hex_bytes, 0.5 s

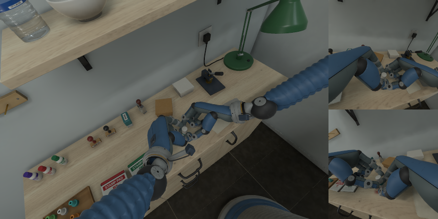R 10 648 288, -64 64 -42, -55 0 84, 12, tips 27 48 198, 29 101 200, 11 70 120, -19 65 106. L -3 601 280, 54 77 35, 54 0 -84, 15, tips 26 -46 197, 28 -104 200, 11 -70 119, -19 -65 107. Camera 1485, -12 83 54, 99 14 0

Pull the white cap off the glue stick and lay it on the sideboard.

800800800800800800FFF8048747ED8127747E88007FD7CF8008007D8800800800800800800F628047CA80480F86F804800800800800800800
